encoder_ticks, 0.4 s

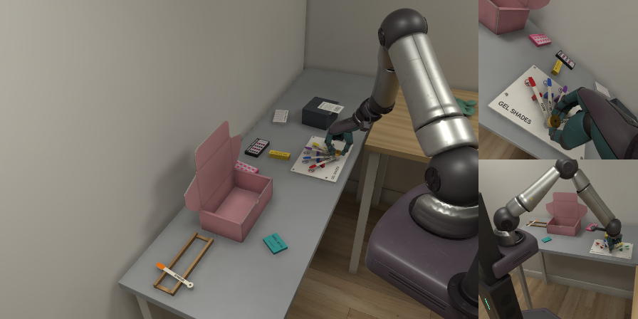R joints 35 58 -14 89 -102 -45 55, 507 -295 45, 0 0 -100, 94 35 0, 18, tips 14 29 124, 24 63 125, 6 61 125, -10 40 63, -21 39 57. Torso joints 716. Base. Camera -85 689 840, 60 -53 -59, -69 -72 -5
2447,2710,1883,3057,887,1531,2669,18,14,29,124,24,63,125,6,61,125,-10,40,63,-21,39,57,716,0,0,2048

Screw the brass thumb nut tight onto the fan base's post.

2317,2651,1854,3221,1468,1823,2633,3,17,51,117,22,53,122,5,54,122,-10,40,58,-21,40,54,716,0,0,2048
